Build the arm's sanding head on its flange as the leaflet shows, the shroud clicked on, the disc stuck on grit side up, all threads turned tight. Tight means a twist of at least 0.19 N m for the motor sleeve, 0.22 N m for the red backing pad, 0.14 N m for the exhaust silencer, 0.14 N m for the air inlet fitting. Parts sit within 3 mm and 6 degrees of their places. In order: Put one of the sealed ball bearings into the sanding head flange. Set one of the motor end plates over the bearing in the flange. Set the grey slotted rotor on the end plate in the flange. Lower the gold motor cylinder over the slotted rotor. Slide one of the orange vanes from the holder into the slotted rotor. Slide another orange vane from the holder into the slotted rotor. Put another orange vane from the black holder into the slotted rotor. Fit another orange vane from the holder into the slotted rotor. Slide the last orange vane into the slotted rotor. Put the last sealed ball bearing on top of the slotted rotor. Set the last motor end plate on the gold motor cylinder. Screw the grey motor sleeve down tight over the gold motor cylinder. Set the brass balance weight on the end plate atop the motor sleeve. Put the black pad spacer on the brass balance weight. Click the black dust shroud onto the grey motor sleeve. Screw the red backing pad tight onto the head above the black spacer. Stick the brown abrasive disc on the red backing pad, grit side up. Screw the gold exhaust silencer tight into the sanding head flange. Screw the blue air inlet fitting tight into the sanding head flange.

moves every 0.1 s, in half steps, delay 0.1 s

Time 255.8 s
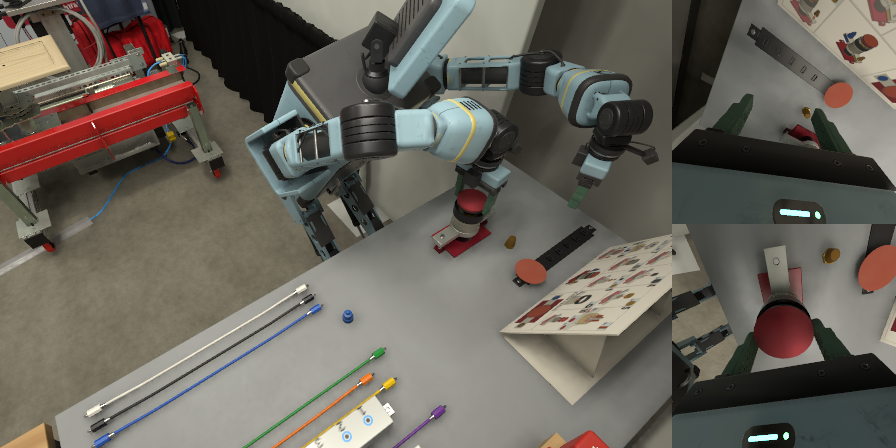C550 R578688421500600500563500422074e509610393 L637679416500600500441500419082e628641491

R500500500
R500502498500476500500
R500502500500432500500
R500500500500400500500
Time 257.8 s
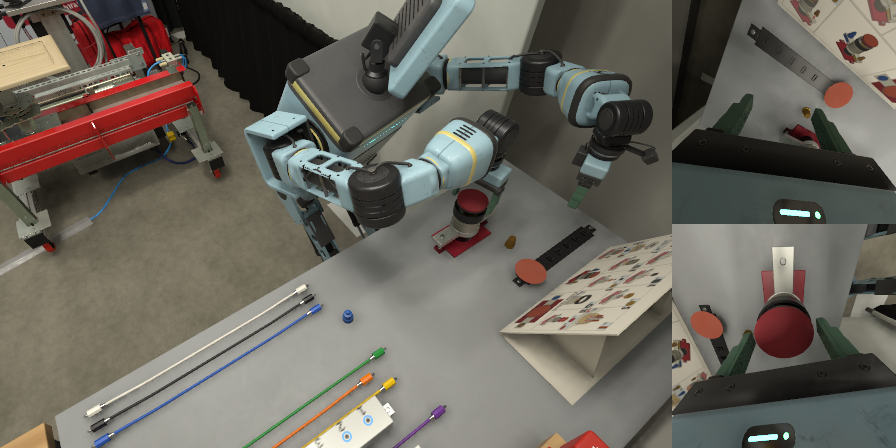C550 R578688422500600501421500562086e513635379 L637679416500600500441500419082e628642491

R500502498500390500500
R500500500500390500500
R500500500500392500500
R500500500500392500500e502512498
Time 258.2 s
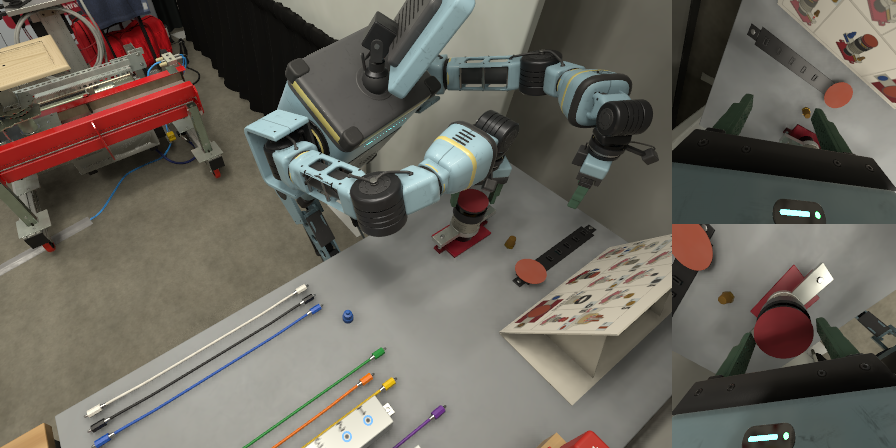C550 R578688422500600501401500483086e514640378 L637679416500600500441500419082e628642491

R500500500500390500500
R500498500500392500500
R500500500500392500500
R500502500500390500500
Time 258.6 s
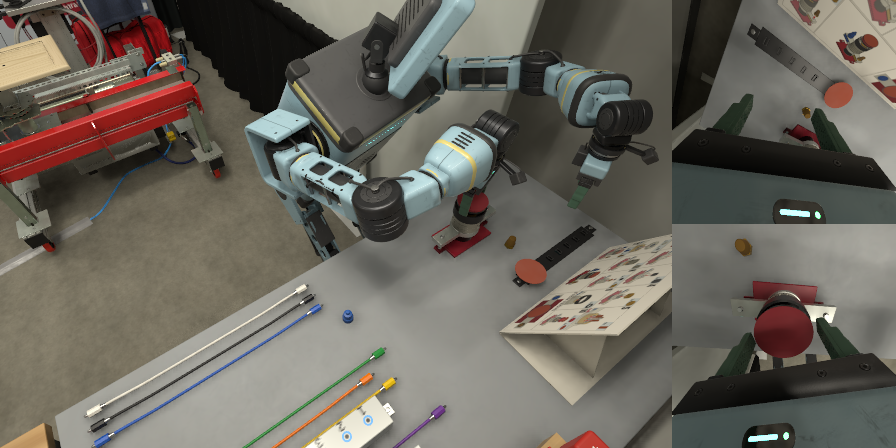C550 R578688422500600501446501416086e515643377 L637679416500600500441500419082e628642491

R500502500500390500500e502508500
R500500500500412500500
R500498500500456500500
hold
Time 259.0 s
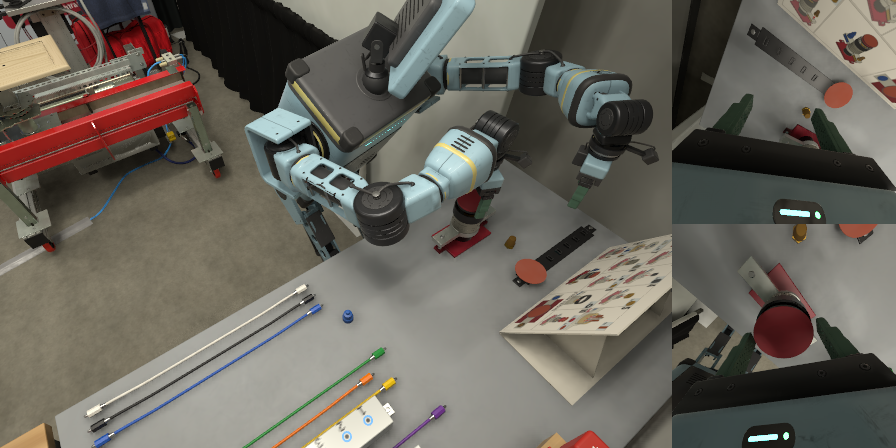C550 R578688421500600501514501401086e516646377 L637679416500600500441500419082e628642491

hold
R500500500500500500460
R500500500500500500460
R500500500500500500460
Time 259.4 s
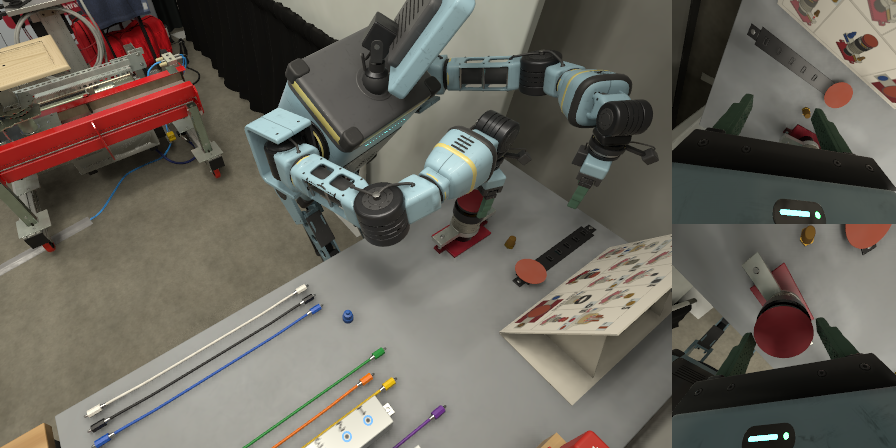C550 R578688421500600501525501403079e516646377 L637679416500600500441500419082e628642491

R500500500500500500490
R500500500498522500490
R500500500498566500490
R500500500500598500500
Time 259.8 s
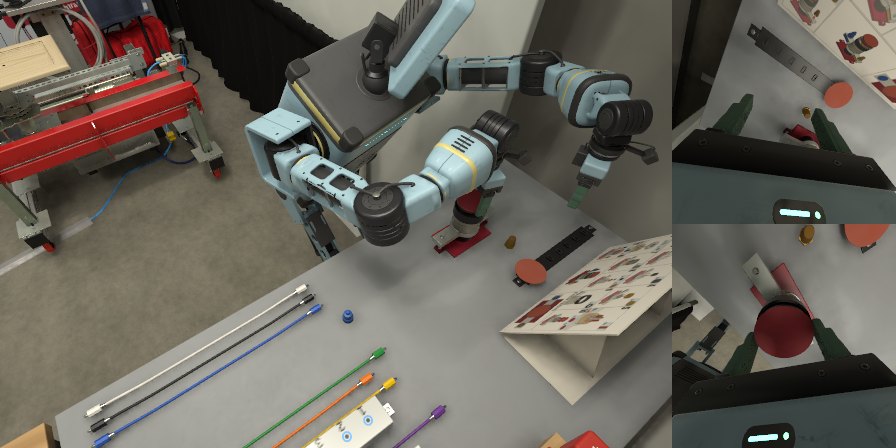C550 R578688422500600501523501403074e516646377 L637679416500600500441500419082e628642491

R500500500500608500500
R500500500498610500500
R500500500498608500500e494476503
R500500500498610500500
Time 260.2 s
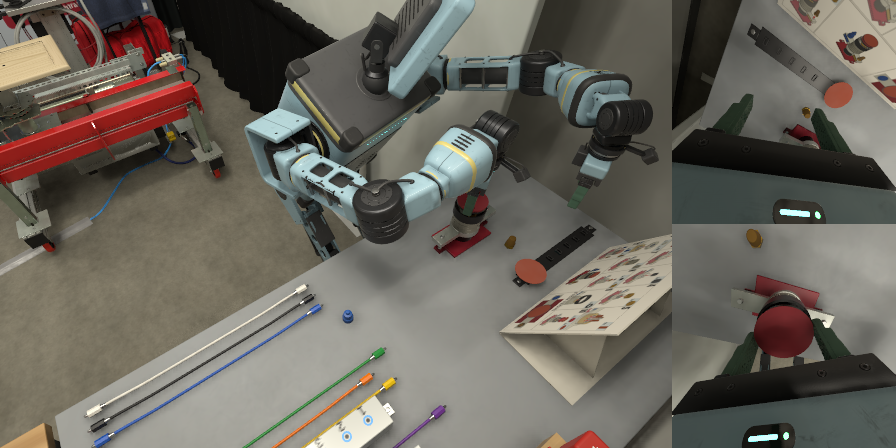C550 R578688422500600501444501417074e515644377 L637679416500600500441500419082e628642491

R500500500498610500500
R500500500500608500500
R500500500500610500500
R500500500500610500500e497480505
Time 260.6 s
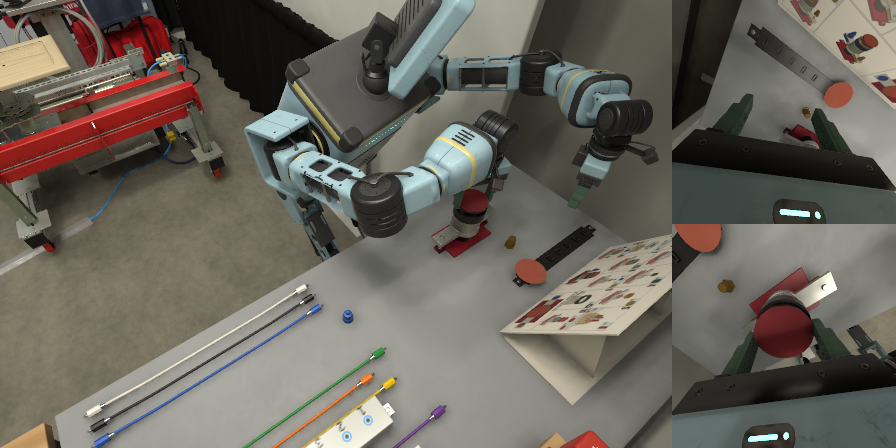C550 R578688422501600501403501476074e514640378 L637679416500600500441500419082e628642491

R500500500500608500500
R500500500500610500500
R500500500500608500500e495476507
R500500500500610500500
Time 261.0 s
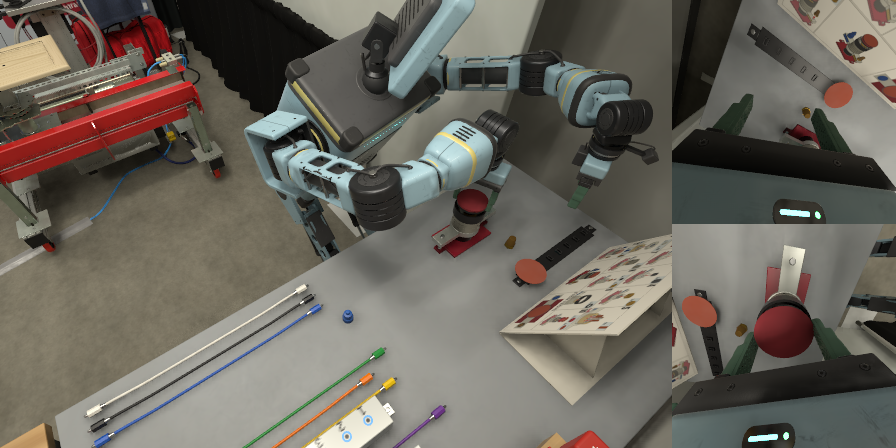C550 R578688422501600500423500564074e513636379 L637679416500600500441500419082e628642491

R498500500500608500500
R498500500502610500500e493474507
R498500500502610500500
R498500500502610500500
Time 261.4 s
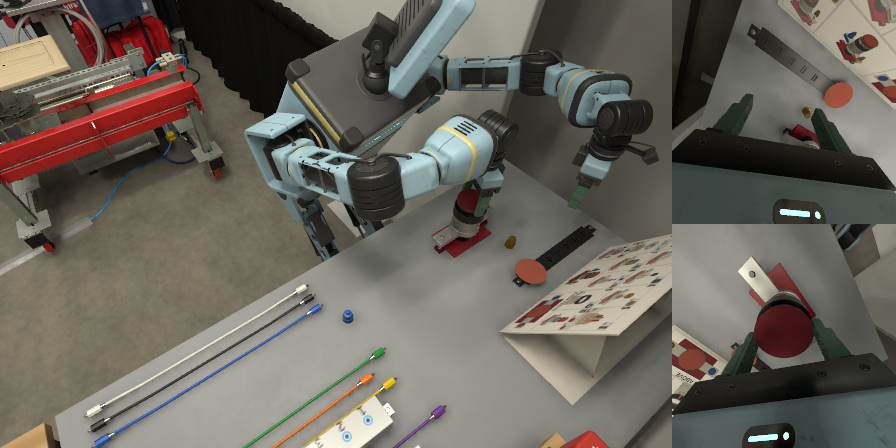C550 R578688422501600500497500600074e512630381 L637679416500600500441500419082e628642491

R498500500502608500500
R498500500502608500500e494472513
R500500500502608500500
R500500500502608500500
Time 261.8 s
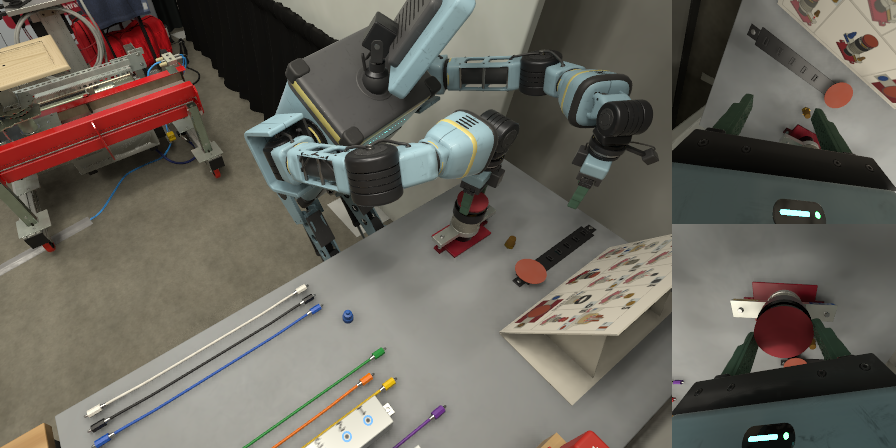C550 R578688422500600500565500576074e511624383 L637679416500600500441500419082e628642491

R500500500502610498500
R500500500500610498500
R500500500500608498500e493464523
R500500500500608498500
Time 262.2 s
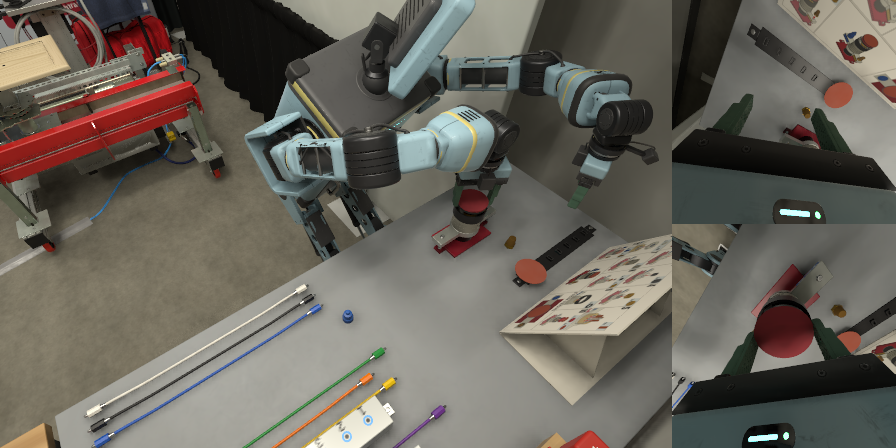C550 R578688421500600500600500502074e510618387 L637679416500600500441500419082e628642491

R500500500500608498500
R500500500500586498500
R500500500500544500500
hold
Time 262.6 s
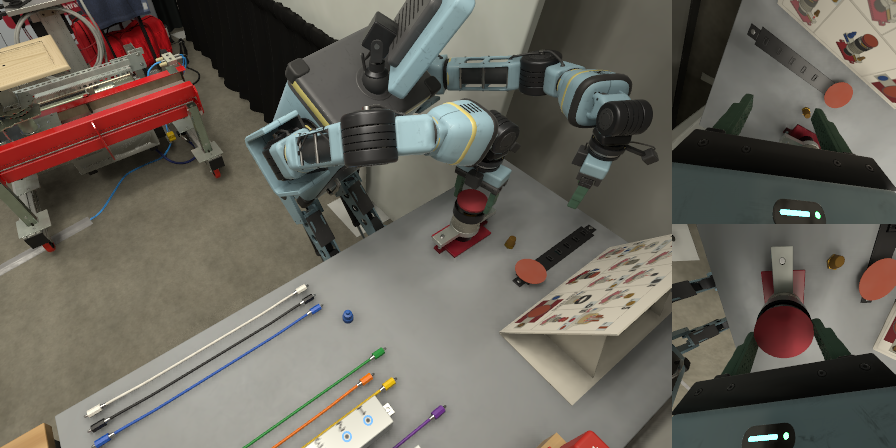C550 R578688422500600501566501425074e509612392 L637679416500600500441500419082e628642491

hold
hold
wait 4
R500502500500500500512
hold
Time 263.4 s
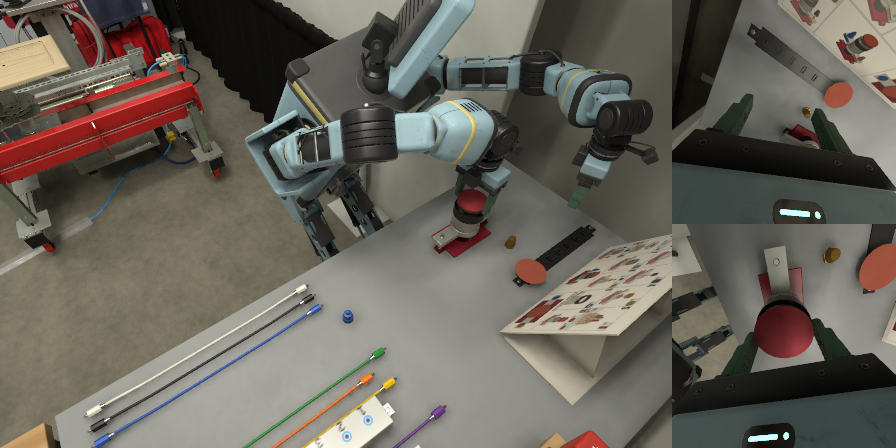C550 R578688422500600501562501422074e509611392 L637679416500600500441500419082e628642491

hold
hold
R500500500498480500500
R500500500498440500500
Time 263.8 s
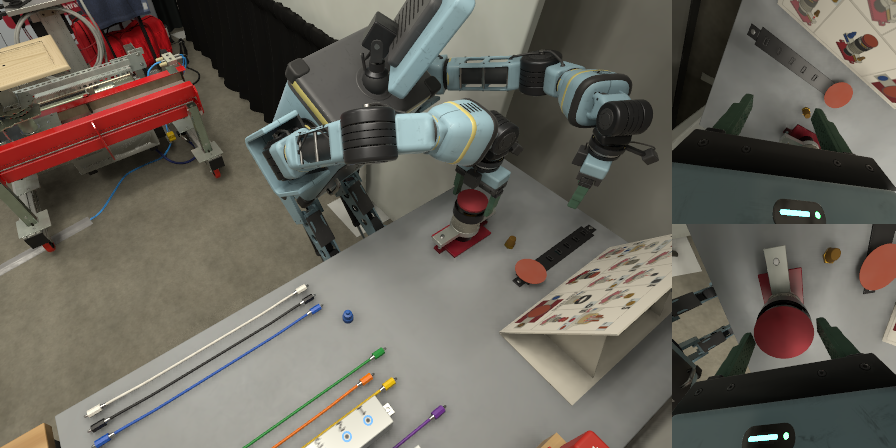C550 R578688421500600501564500423086e509611392 L637679416500600500441500419082e628642491

R500500500500410500500
R500500500502400500500
R500500500500398500500
R500500500500396498500e504524483
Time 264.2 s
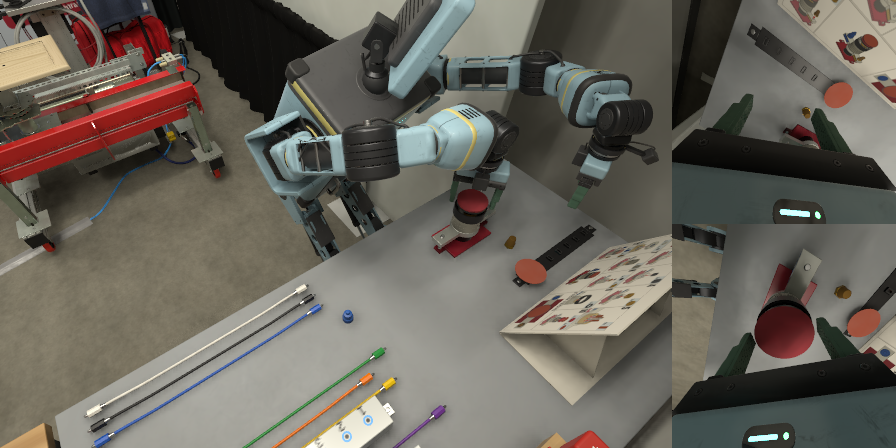C550 R578688422500600501595500470086e510617388 L637679416500600500441500419082e628642491

R500500502500396500500
R500500500500398500500
R500500498500400500500
R500500500500398500500
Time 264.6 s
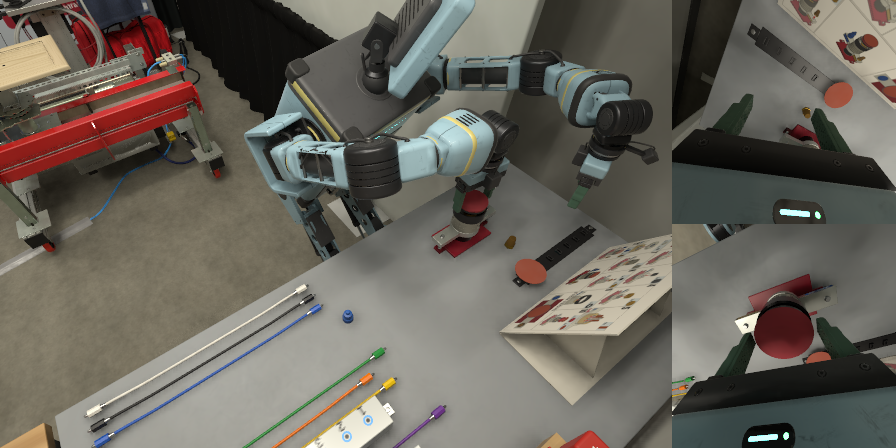C550 R578688422500600501583500555086e511623384 L637679416500600500441500419082e628642491

R500502500500398500500
R500502500500398500500e503518491
R500500500500400500500
R500500500500398498500
